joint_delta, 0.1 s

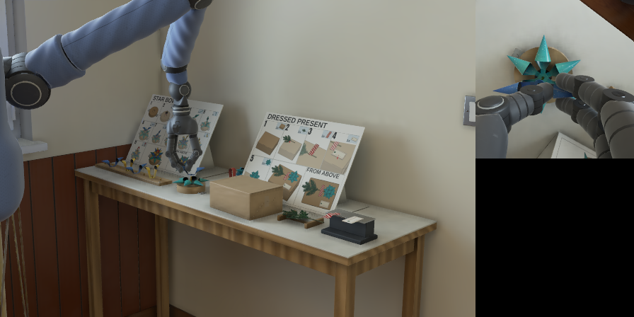R joints 27 124 -55 128 -57 9 45, 300 -726 87, -4 -4 -100, 46 89 -6, 1, tips 0 -12 177, 15 10 178, -15 12 178. Torso joints 609. Base. Camera -2056 -443 645, 96 -19 -22, -19 -98 1

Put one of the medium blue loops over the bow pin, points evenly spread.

R498491492498505489500499t500502499i500499499m500499500 B500500500
